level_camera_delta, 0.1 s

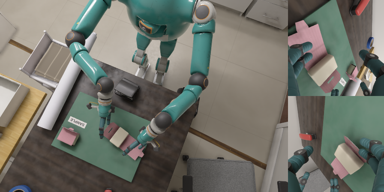R -185 978 111, -12 70 -71, 4 72 70, 88, tips 0 -53 145, 12 52 147, -12 52 147. L -44 979 15, -56 68 -47, -58 -73 -35, 90, tips 0 54 146, 12 -52 146, -12 -54 147. Base. Camera 1919, 1 96 27, 100 -1 0

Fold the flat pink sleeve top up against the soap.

R505490496499501499498t500500500i500500500m500495500 L497491503500500501499t500500500i500500500m500502500 B500500500
